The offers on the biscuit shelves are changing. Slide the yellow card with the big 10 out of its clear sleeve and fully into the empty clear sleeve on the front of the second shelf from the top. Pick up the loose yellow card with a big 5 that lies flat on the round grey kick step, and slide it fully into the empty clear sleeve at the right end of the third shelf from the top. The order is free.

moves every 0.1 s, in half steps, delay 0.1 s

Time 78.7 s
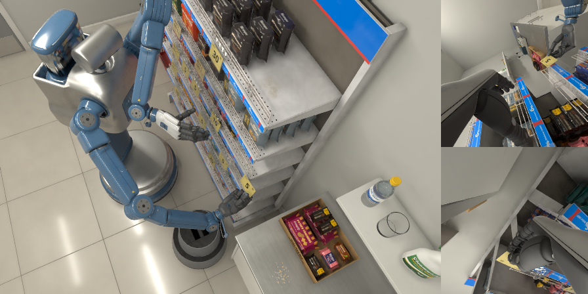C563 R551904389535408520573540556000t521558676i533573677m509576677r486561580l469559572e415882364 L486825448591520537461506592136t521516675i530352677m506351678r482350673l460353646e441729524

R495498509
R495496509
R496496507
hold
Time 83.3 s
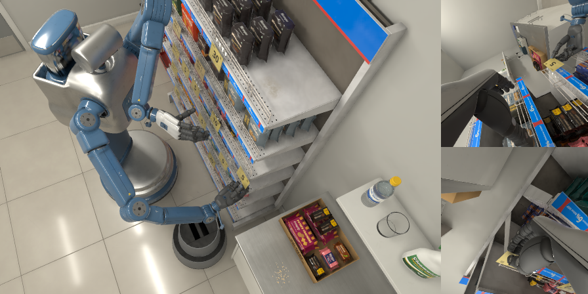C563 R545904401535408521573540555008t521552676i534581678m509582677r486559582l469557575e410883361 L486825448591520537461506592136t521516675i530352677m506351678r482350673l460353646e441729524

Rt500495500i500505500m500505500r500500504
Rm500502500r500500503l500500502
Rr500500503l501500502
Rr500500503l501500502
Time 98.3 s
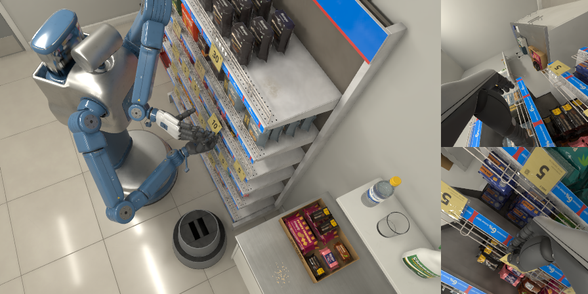C563 R506892472549416523575554537000t521555677i534573678m509574678r487557586l470557577e389902364 L486825448591520537461506592136t521516675i530352677m506351678r482350673l460353646e441729524

R494494504i500502500m500501500
R494496508t500499500m500502500
R491498513t500497500i500504500m500504500
R494500512t500496500i500507500m500507500r500500502l500499502e507500504
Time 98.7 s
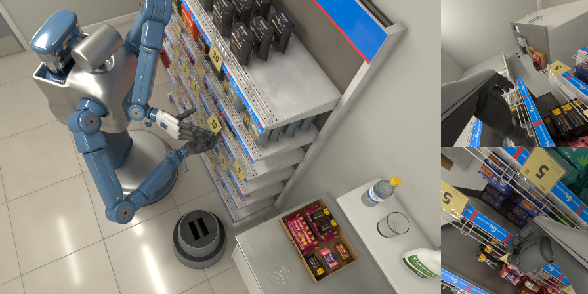C563 R505891472549416523575555537000t521554677i533575678m509575678r487558587l470557579e388902364 L486825448591520537461506592136t521516675i530352677m506351678r482350673l460353646e441729524

Rr499500503l500499503
Rt500499500l500499504
Rr499500503
Rr500500503l500500502
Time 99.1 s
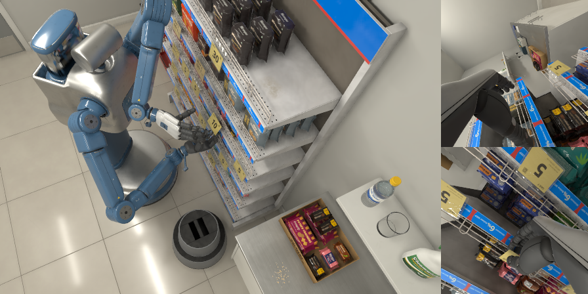C563 R504891473549416523575554537011t521550677i533582678m509582678r486557590l470556582e389902364 L486825448591520537461506592136t521516675i530352677m506351678r482350673l460353646e441729524

R498498504r500500503l501500502
R496498507
R495498509t500503500i500498500m500498500
R498500508t500505500i500495500m500495500
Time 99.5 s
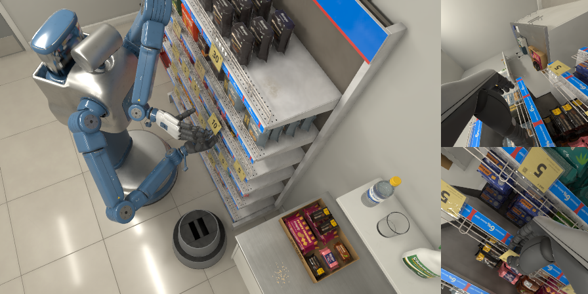C563 R504891474549416523575554537011t521550677i533582678m509582678r486557594l470556585e389902365 L486825448591520537461506592136t521516675i530352677m506351678r482350673l460353646e441729524

R502500505t500505500
R503500504t500505500i500495500m500495500
R503500504t500505500i500495500m500495500
Rt500503500i500498500m500499500
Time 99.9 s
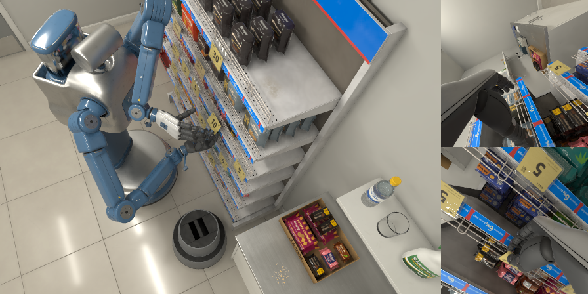C563 R505892475549416523575554537000t521555677i533577678m509577678r486557594l470556585e389902365 L486825448591520537461506592136t521516675i530352677m506351678r482350673l460353646e441729524

R500498500t501507497i499497498m500497498r500500498l500500498
R507500490502500496500t502514494i498495497m499494496r500500496l500500496
R513502482503500495500t502517493i498492496m499492495r500500496l501500496
R518504478502500492500r500500496l501501496
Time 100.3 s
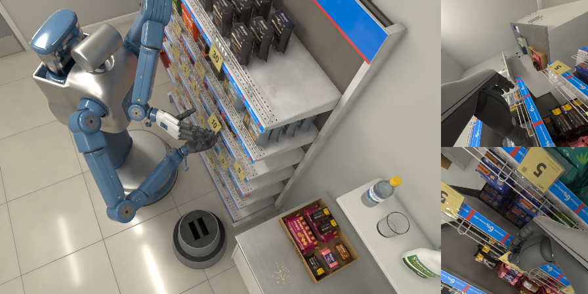C563 R505892474548416523576554537000t521558676i533575678m509576678r486557592l470556583e390902365 L486825448591520537461506592136t521516675i530352677m506351678r482350673l460353646e441729524

R518504478502500492500r500500496l501501496
R515504479504500493500r500501496
R516502477503500495500m499493497r500501496l500501497
R519502476503502495500r500501496l500501497
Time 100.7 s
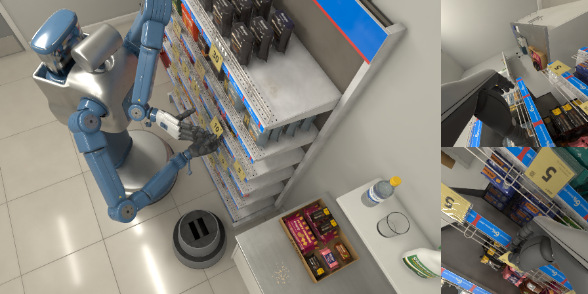C563 R509893468544413521579549538000t521558676i533575677m509575677r486557586l470557578e391901365 L486825448591520537461506592136t521516675i530352677m506351678r482350673l460353646e441729524

R521500477503502495500
R519500476t502517494i499493498r500501496l500501497
R519498476502500496500
R520498474
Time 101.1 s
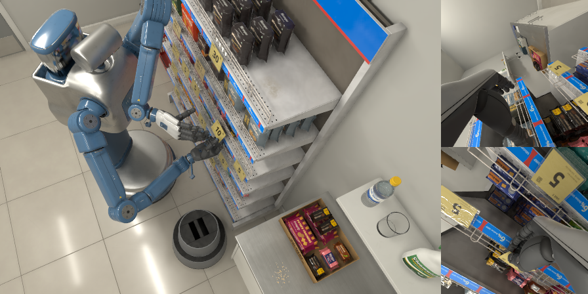C563 R512894463541411520580546539000t521557676i533574677m508573677r486558582l469558575e392900364 L486825448591520537461506592136t521516675i530352677m506351678r482350673l460353646e441729524

R515496474500502496500i498494498m500496497r499502499l500501499
R501486471e499482484
R484478470
R470474471
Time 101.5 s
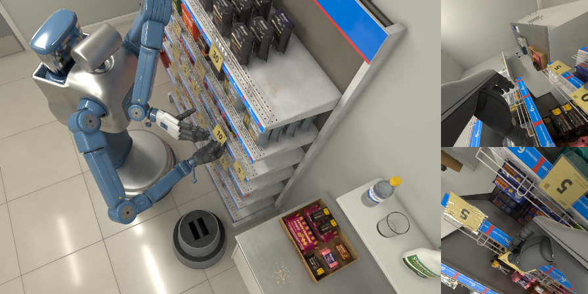C563 R514893457540410519581544539000t521558676i533575678m508575677r486560580l469559573e392897362 L486825448591520537461506592136t521516675i530352677m506351678r482350673l460353646e441729524

R466480478
R478486491
L498498504
hold
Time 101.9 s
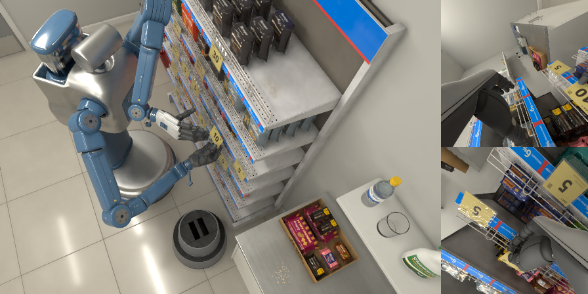C563 R508890452540410519581544539000t521558676i533575678m508575677r486560580l469559573e387894357 L486825448591520537461506592136t521516675i530352677m506351678r482350673l460353646e441729524

hold
hold
R499492502e504492502 L496490503e504496497
R498482504e504482502 L496480503e504486497
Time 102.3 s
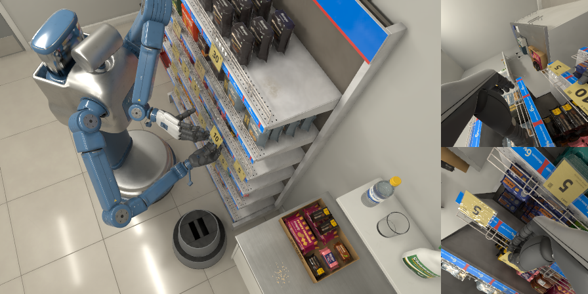C563 R509890452540410519581544539000t521558676i533575678m508575677r486560580l469559573e387894357 L486825448591520537461506592136t521516675i530352677m506351678r482350673l460353646e441729524

R498470504e504472502 L498470504e504476497
R498462504e502464501 L500464504e504468496
R499452502e502458501 L498454504e505460498
R499444502e501454498 L498446504e505456503
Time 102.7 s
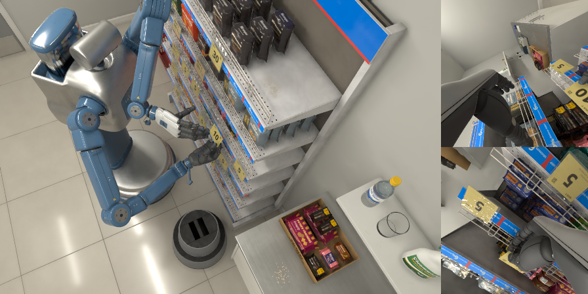C563 R509884452540410519581544539000t521558676i533575678m508575677r486560580l469559573e387888357 L486819448591520537461506592136t521516675i530352677m506351678r482350673l460353646e441723524

R498444504e501454498 L498444504e504456504
R498452504e503454499 L498450504e504458500
R499454502e503456499 L498452504e504460497
R499458502e502458501 L499458502e504462496
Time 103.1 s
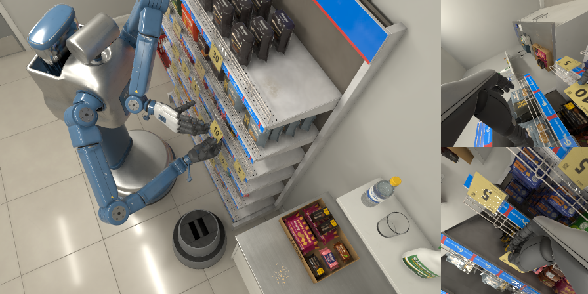C563 R509874452540410519581544539000t521558676i533575678m508575677r486560580l469559573e387879357 L486810448591520537461506592136t521516675i530352677m506351678r482350673l460353646e441713525

R499456502e502458501 L499456502e504462496
R498456504e502458501 L498456504e504460497
R498456504e502458501 L497456505e504460497
R498456504e502458501 L497456505e505462498
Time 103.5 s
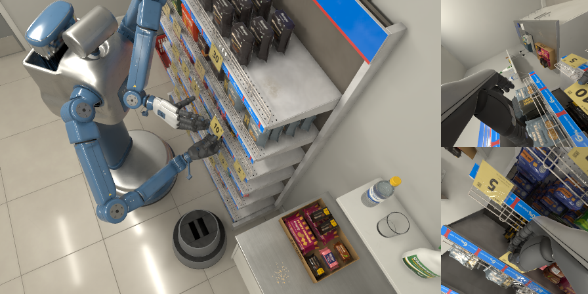C563 R509864452540410519581544539000t521558676i533575678m508575677r486560580l469559573e387869357 L486799448591520537461506592136t521516675i530352677m506351678r482350673l460353646e441704525

R499458502e502458501 L498458504e504462496
R499456502e503456499 L499456502e504462496
R498454504e503456499 L498454504e504462497
R498456504e502458501 L498458504e504462496
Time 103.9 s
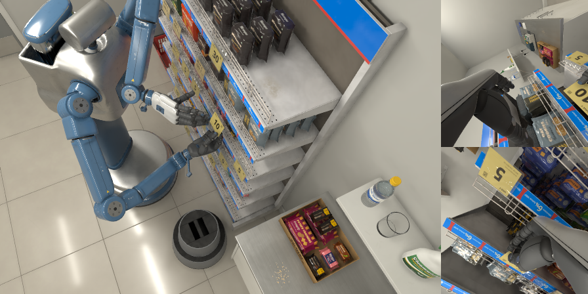C563 R509855452540410519581544539000t521558676i533575678m508575677r486560580l469559573e387861357 L486791448591520537461506592136t521516675i530352677m506351678r482350673l460353646e441695525

R498458504e502458501 L498458504e505462494
R498456504t501516494m500494497r500501499e502458501 L498456504e504460496
R499454502e502456501 L498454504e505460498
R499456502e502456501 L498456504e506462496
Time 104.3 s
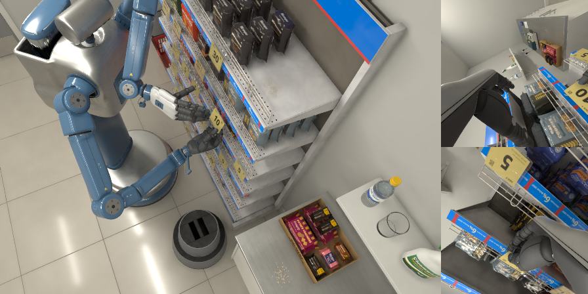C563 R509846452540410519581544539000t521558676i533575678m508575677r486561580l469559573e387852357 L486782448591520537461506592136t521516675i530352677m506351678r482350673l460353646e441686525

R498454504e502456501 L498454504e504460497
R498456504e502456501 L498456504e504460497
R498458504e504458502 L497460505e505462494
R498466504e504460504 L497468505e506466488
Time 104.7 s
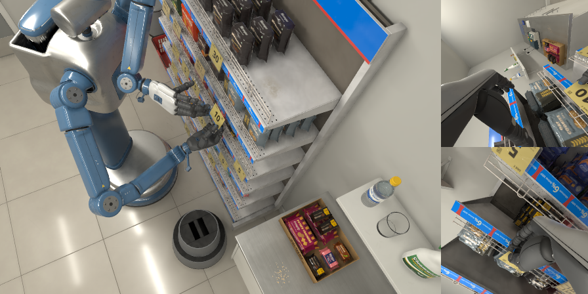C563 R509837452540410519581544539000t521558676i533575678m509575677r486561579l469559572e387842357 L486772448591520537461506592136t521516675i530352677m506351678r482350673l460353646e441677525

R498476504e503470504 L498476504e505476489
R499488502e504486502 L499486502e504490493
Ri498492496
L498496504
